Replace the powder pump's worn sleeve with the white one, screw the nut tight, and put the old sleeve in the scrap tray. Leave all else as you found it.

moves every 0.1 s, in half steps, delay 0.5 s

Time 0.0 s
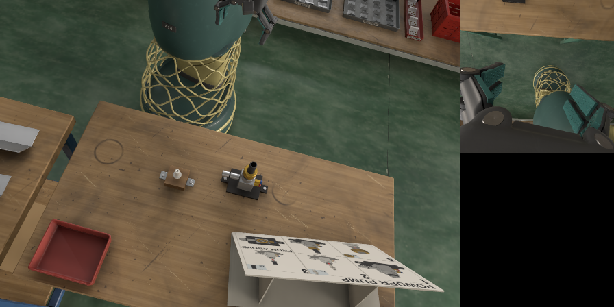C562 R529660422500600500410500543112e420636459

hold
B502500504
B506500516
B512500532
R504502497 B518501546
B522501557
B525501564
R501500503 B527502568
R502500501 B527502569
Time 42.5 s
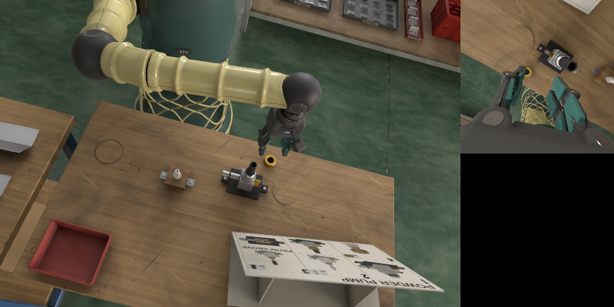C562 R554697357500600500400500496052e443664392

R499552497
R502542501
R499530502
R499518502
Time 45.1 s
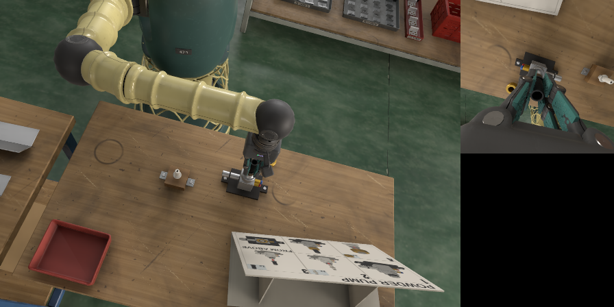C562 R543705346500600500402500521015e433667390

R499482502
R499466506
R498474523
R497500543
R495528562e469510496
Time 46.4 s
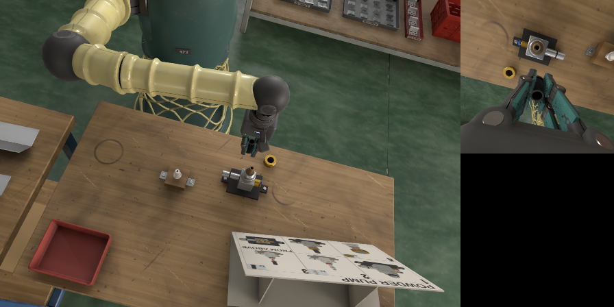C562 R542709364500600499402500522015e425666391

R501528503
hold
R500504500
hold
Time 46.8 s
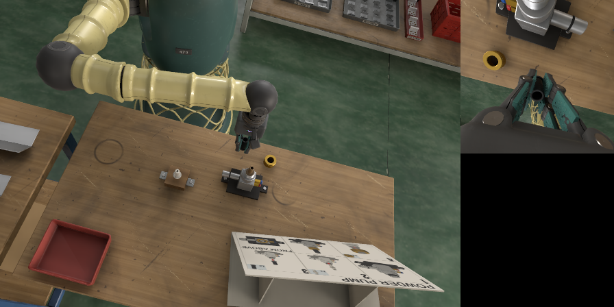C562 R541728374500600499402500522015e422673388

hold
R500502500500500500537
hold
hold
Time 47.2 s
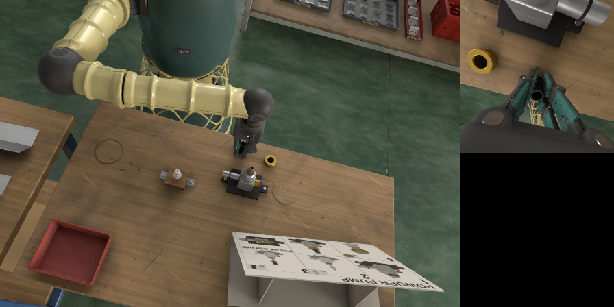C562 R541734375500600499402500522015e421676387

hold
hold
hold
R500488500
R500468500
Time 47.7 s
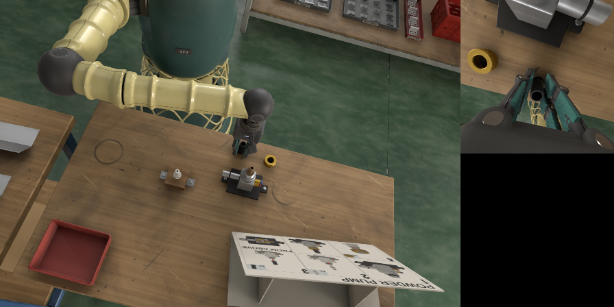C562 R541735375500600500402500522033e421677387

R501442498
R501418498e504470511
R502406486
R505410462
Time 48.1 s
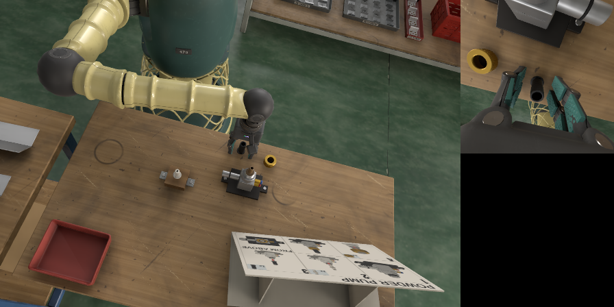C562 R541734374500600500402500522052e421677387

R507422439
R507438421
R505454414
R506470417
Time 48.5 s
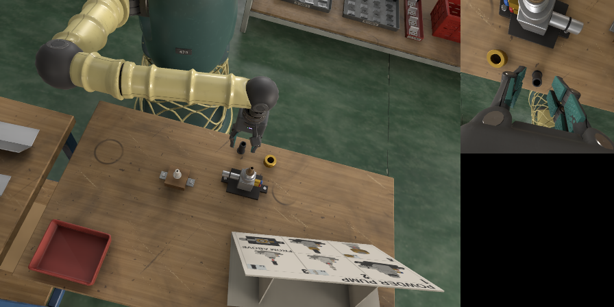C562 R541720374500600500402500522052e422672389

R506490432
R504512453
R502530472
R501542489
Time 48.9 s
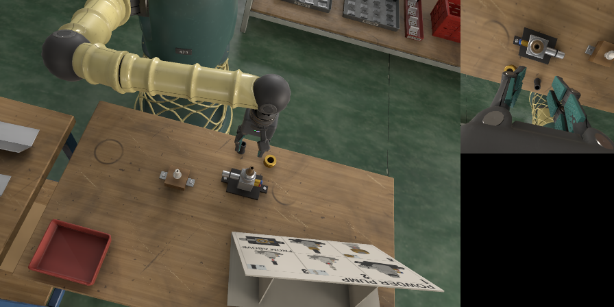C562 R542704359500600500402500522052e427666391

R501542498
R500532500
R500516500
hold
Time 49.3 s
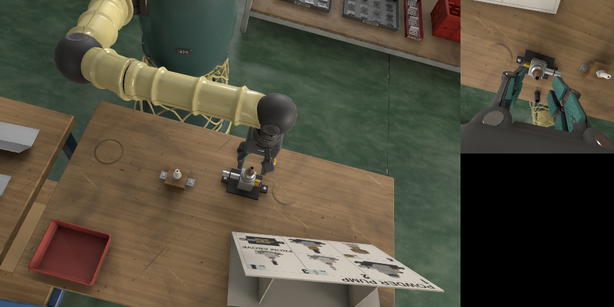C562 R543703347500600500402500522052e433666391

R499500502
R499500502500500500460
R500500500500500500460
R500500500500500500460
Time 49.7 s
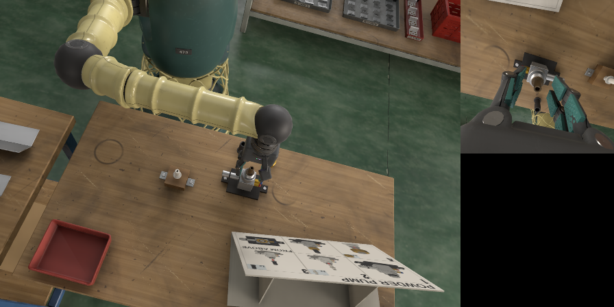C562 R543711346500600500402500522052e432670389

R500500500500500500462
hold
hold
hold
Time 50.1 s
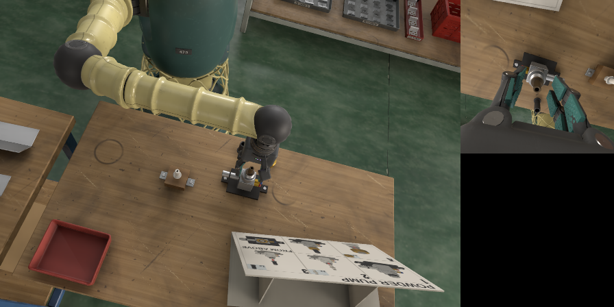C562 R543711346500600500402500522047e432671389

hold
R500480500
R500460500500498500500
R500446500500496500500
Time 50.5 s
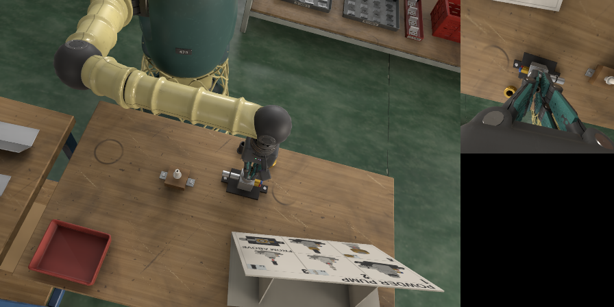C562 R543711346500600500402500522006e432671389

R495446497
R467456485500496500500
R436468472
R415484460500498500500
R408496456500496500500
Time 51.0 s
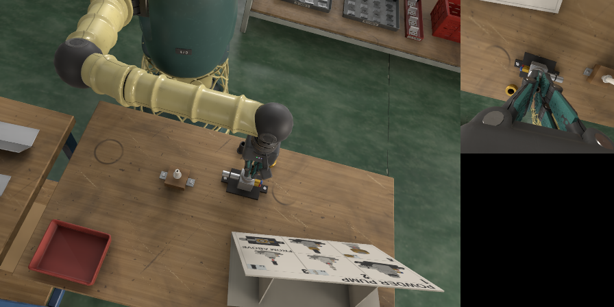C562 R543707346500600500402500521006e433669390

R406504455
R402506454499496502500
R400508455
R402510455500498500500e438494515
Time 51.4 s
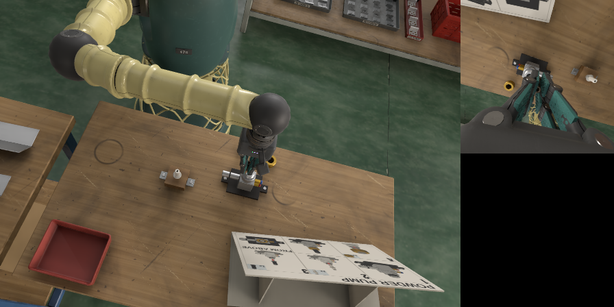C562 R536698342500600500402500519006e429665391

R402510454500496500500e443490517
R402506454
R402510454499496502500
R402510454
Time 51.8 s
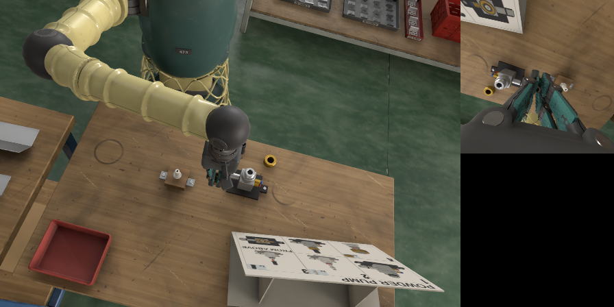C562 R515698332500600500401500516006e414667392

R403508456500496500500
R403508456
R402510454499498502500
R404510454499496502500
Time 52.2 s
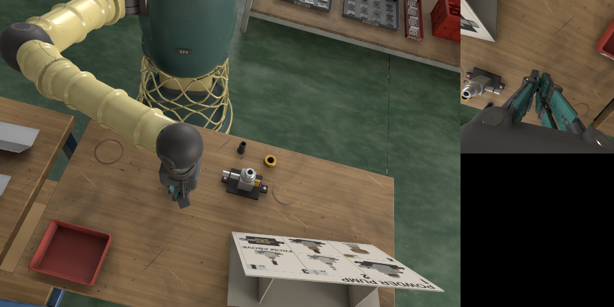C562 R493700322500600500401500513006e401667395

R404510454
R404510454499496502500
R406516455
R410520457497498501500
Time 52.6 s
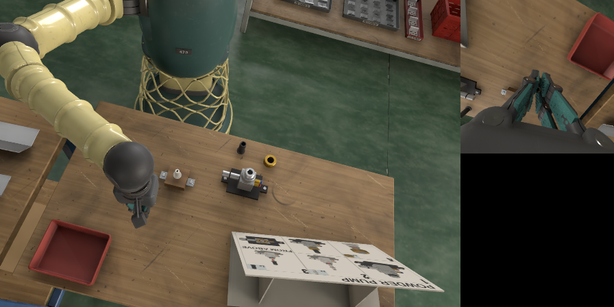C562 R471702312501600500401501511006e390671397

R422526463497498501500
R440530472
R466530484
R487524494
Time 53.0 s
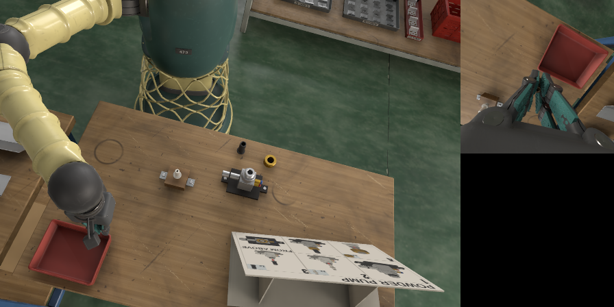C562 R450705302500600500400500508006e384674398

R498512499500500500500
hold
hold
hold
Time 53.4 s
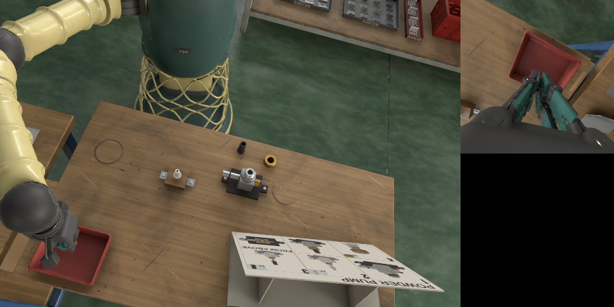C562 R432710293500600500400500507006e380678399

hold
hold
R503498499
hold
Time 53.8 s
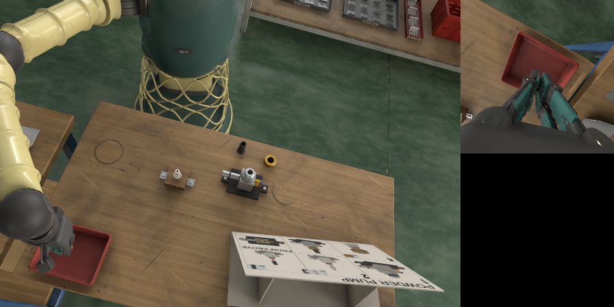C562 R430714292500600500400500506006e379679399

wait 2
R496518498
R494538495
R495552496
R499552497
R500536500
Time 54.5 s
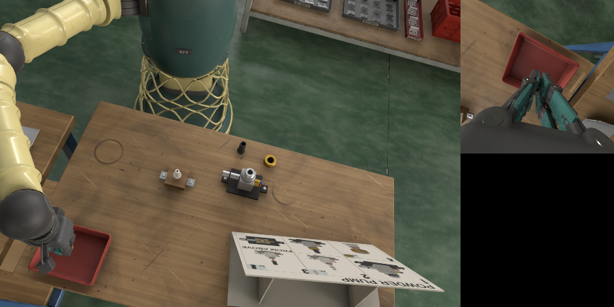C562 R430714292500600500400500506006e379679399

R500520500
R501510503
hold
hold
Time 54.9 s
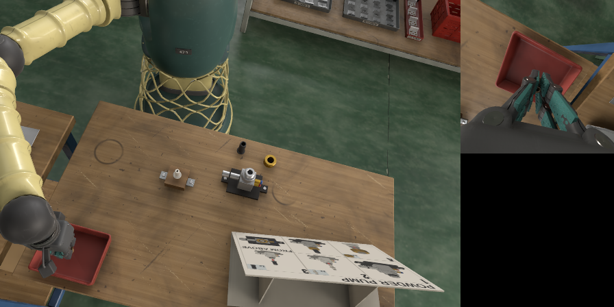C562 R429721291500600500400500507006e378683398

hold
R500498500500500500540
R500500500500500500540
R502500501500500500540
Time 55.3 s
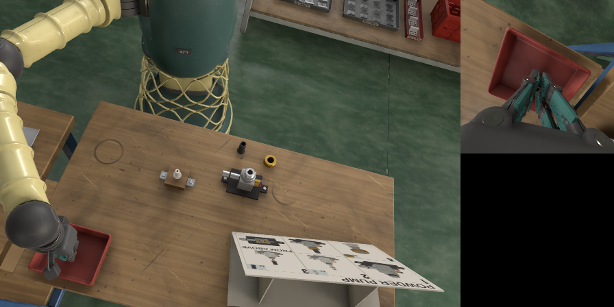C562 R429727291500600500400500507006e377685398

R502498501500500500530
hold
hold
R500490500
R500472500500498500500
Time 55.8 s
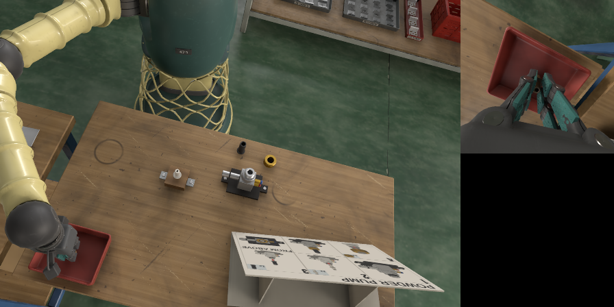C562 R429727291500600500400500507023e377685398

R504454502500496500500
R508444506
R524446520499498502500
R546458539499496502500
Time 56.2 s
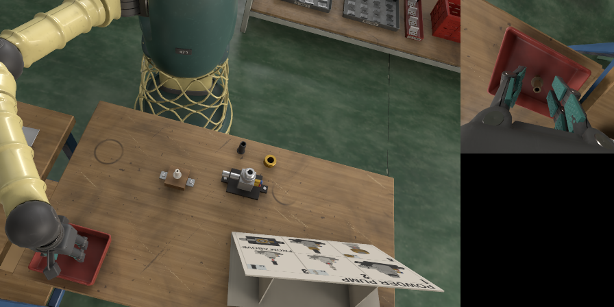C562 R429727291500600500400500507052e377685398

R563472554e489490508
R572480563500498500500e489492508
R576490567503498499500
R578494568503496499500
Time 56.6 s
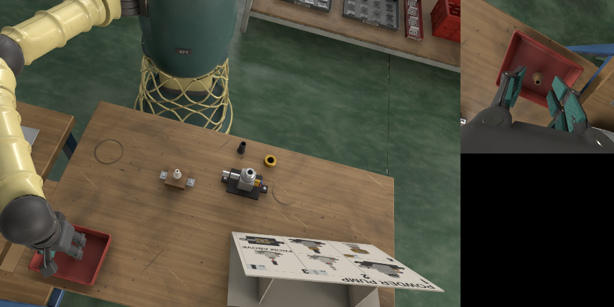C562 R430718292501600500400501505052e378681398

R579496566
R578496568501498498500
R578496568501496498500
R578498568
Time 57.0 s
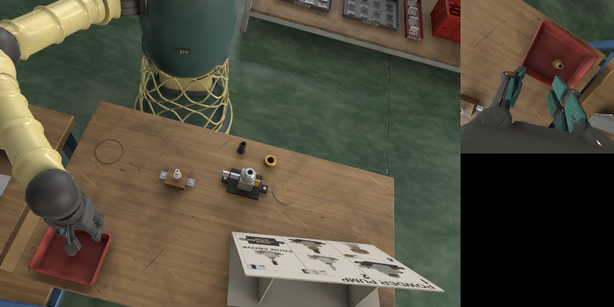C562 R442711303499600499400500503052e377677401

R581498567503498499500
R578500568503498499500
R578502568503496499500
R577506566
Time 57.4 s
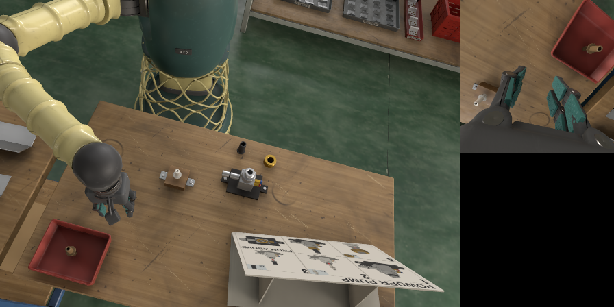C562 R459710318500600499400500500052e376675402

R570514558500498500500e524502487
R555522548e519508487
R537526533e513508491
R521526517e505510494
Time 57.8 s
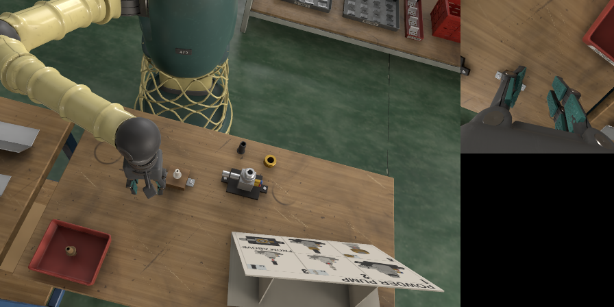C562 R476710332500600499400500498052e380672401

R508518506e502508496
Re498504499
hold
R502500501
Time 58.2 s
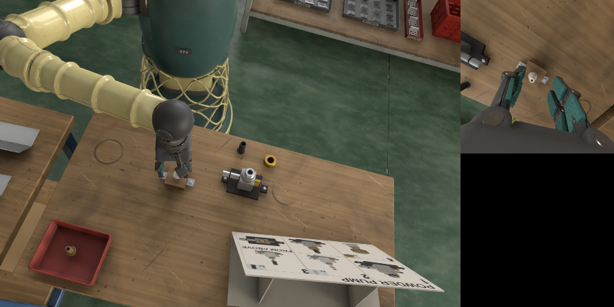C562 R491713345499600499400499496052e385671399

hold
hold
hold
R500498500
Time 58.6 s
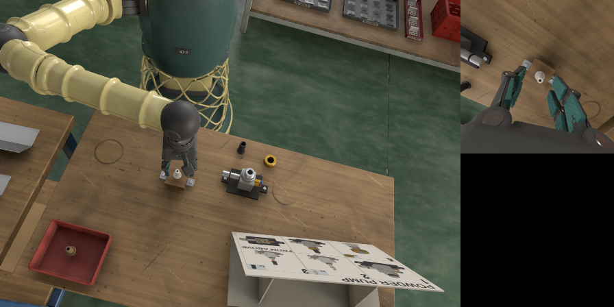C562 R494717347500600499400500496052e386672398

R498500499
hold
hold
hold
R496512500
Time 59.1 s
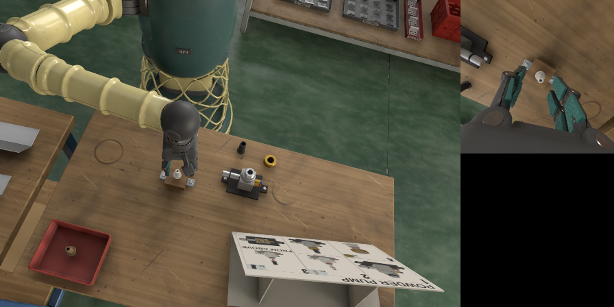C562 R494717347500600499400500496052e386673398

R492526498
R493536497
R497536496
R500528500
R499520502
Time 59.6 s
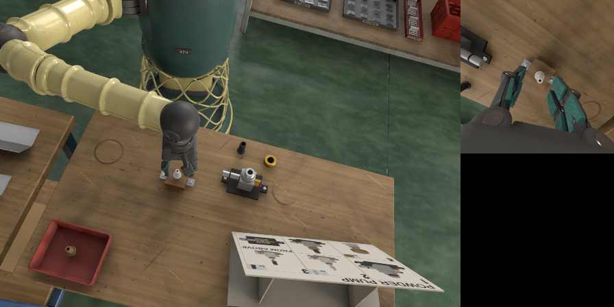C562 R494717347500600499400500496052e386673398

R500510500
hold
hold
R502500501500500500460
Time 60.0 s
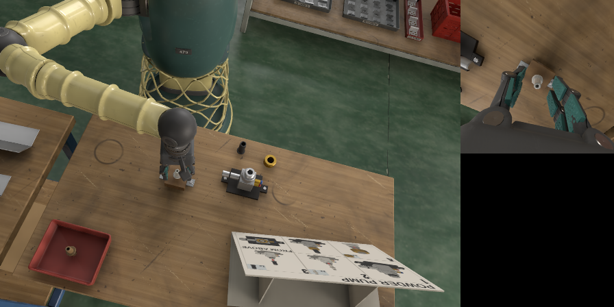C562 R492724347500600499400500496052e384676398

R500500500501500498460
R500500500500500500460
R500498500500500500464
hold
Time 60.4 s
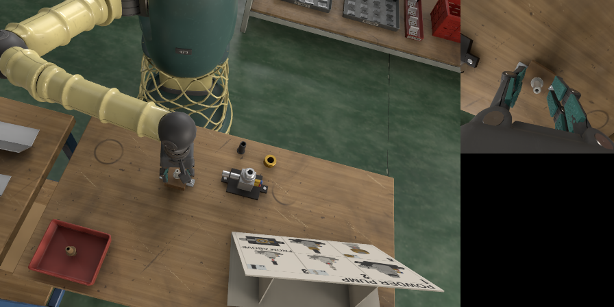C562 R492726347500600500400500496052e384677397

hold
hold
hold
R500482500
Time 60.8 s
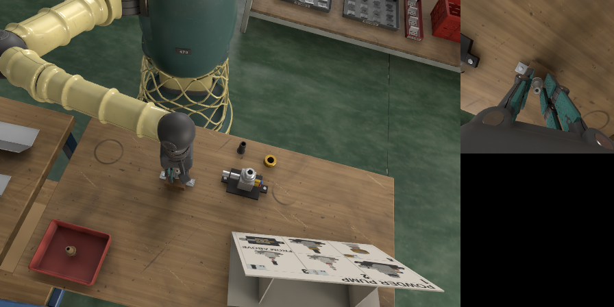C562 R492726347500600500400500496012e384677397

R502464501
R504448502
R515444501
R546442497
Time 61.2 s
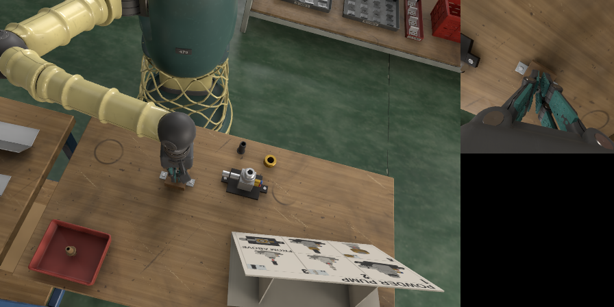C562 R492726347500600500400500496006e384677397

R579446498
R596454499
R596460499
R592464497
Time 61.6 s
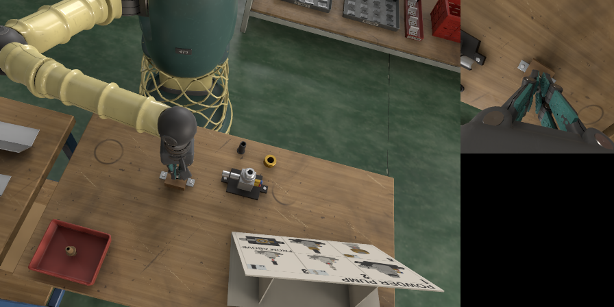C562 R493719347500600500400500496006e385674398

R594468498
R596472499
R591478499
R580490498
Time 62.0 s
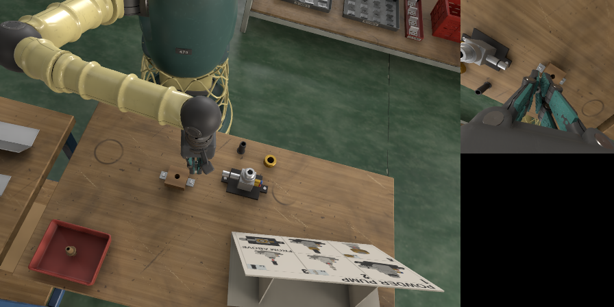C562 R507708346500600500400500496006e399667396

R565502498
R540516499
R520524501
R506522501
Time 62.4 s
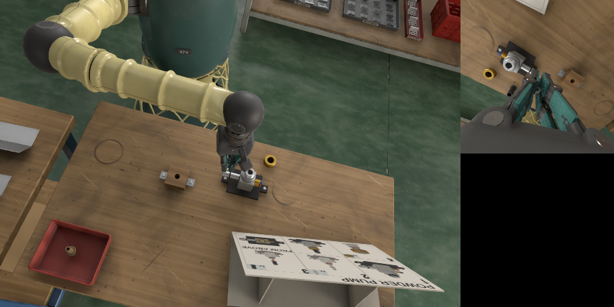C562 R528700346500600501400500496006e420662393

R502518501
R502516501
R498514499
hold
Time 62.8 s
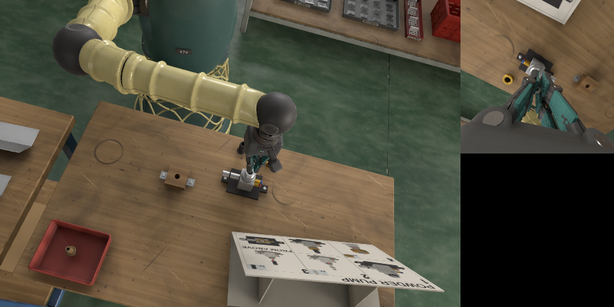C562 R542701346500600500400500496006e433662393

hold
hold
hold
R500514500
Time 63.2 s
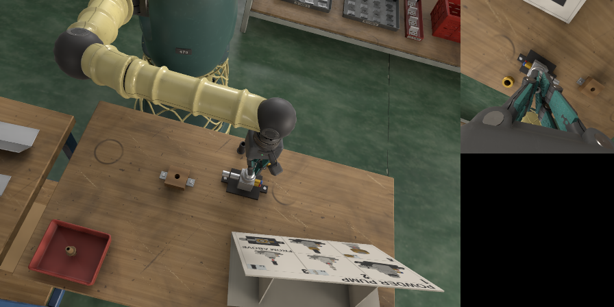C562 R543705346500600500400500496006e434664392

R500528500
R500530500
R501520498
R501508498
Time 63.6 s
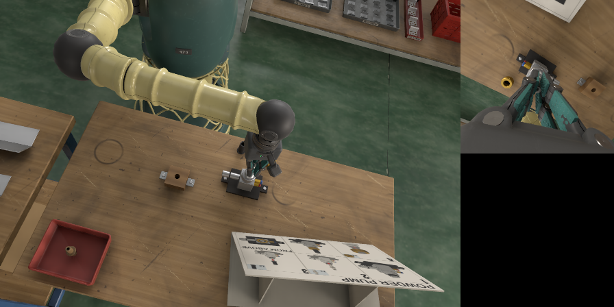C562 R543706346500600500400500496006e433664391

hold
hold
R500502500500500500540
R500502500500500500540
